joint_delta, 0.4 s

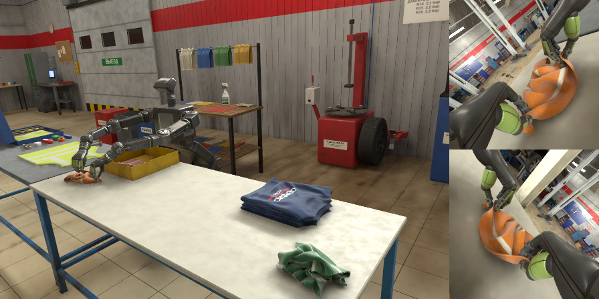R joints 83 19 -85 42 92 -39 -17, 743 -129 40, 21 5 -98, 81 55 20, 0, tips 13 44 122, 22 56 125, 3 56 125, -13 50 122, -27 52 110. L joints 79 8 -73 33 82 -36 -13, 755 50 37, 24 -14 -96, -82 50 -27, 2, tips 15 -33 124, 21 -49 125, 9 -51 127, -12 -47 122, -27 -49 109. Torso joints 307. Base. Camera 1744 1848 729, -75 -60 -29, -61 79 -6

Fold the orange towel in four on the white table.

R547573429646423547710500t503511496i498490496m502495499r500500500l500500500 L521575456656393501703498t504464482i497521489m496513493r500500500l500500500 T498 B500500500
